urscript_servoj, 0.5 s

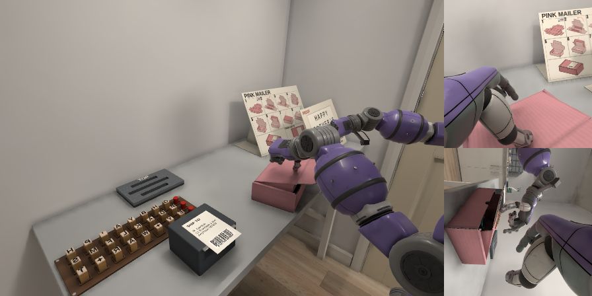R joints 14 41 -3 116 100 -38 -120, 474 -168 145, 86 26 -44, -13 95 29, 23, tips 15 21 124, 15 74 125, 6 44 74, -10 40 66. L joints 35 14 -23 114 23 -64 34, 502 7 110, 11 -51 -85, -98 8 -17, 39, tips 15 -9 124, 15 -84 125, 6 -43 74, -10 -40 66. Torso joints 461. Base. Camera 252 672 449, 56 -73 -39, -79 -61 1
servoj([0.2456, 0.7138, -0.0556, 2.0219, 1.7456, -0.6654, -2.0895]) # right
rq_move(194) # right
set_thumb([0.015, 0.021, 0.124]) # right
set_index([0.015, 0.074, 0.125]) # right
set_middle([0.006, 0.044, 0.074]) # right
set_ring([-0.010, 0.040, 0.066]) # right
servoj([0.6104, 0.2377, -0.4055, 1.9894, 0.3990, -1.1213, 0.5911]) # left
rq_move(150) # left
set_thumb([0.015, -0.009, 0.124]) # left
set_index([0.015, -0.084, 0.125]) # left
set_middle([0.006, -0.043, 0.074]) # left
set_ring([-0.010, -0.040, 0.066]) # left
set_torso([0.461])
set_base([0.000, 0.000, 0.0000])

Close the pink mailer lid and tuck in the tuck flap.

servoj([0.7223, 0.8206, -0.3685, 1.9065, 1.4898, -0.9155, -1.4460]) # right
rq_move(83) # right
set_thumb([0.015, -0.008, 0.124]) # right
set_index([0.015, 0.101, 0.125]) # right
servoj([0.5857, 0.2406, -0.4092, 1.9777, 0.3922, -1.0855, 0.5823]) # left
rq_move(143) # left
set_thumb([0.015, -0.007, 0.125]) # left
set_ring([-0.010, -0.040, 0.065]) # left
set_base([0.000, 0.000, -0.0001])
